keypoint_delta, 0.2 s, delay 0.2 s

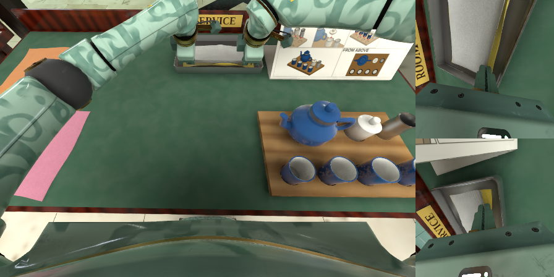R 133 369 496, 1 91 41, -1 41 -91, 2. L -63 368 500, -1 91 42, -2 42 -91, 2. Base. Head 0 63. Camera 1219, 0 89 45, 100 0 0

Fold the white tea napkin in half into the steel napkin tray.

R501500499500491519499508483 L498500499501508482501491519 B500500500
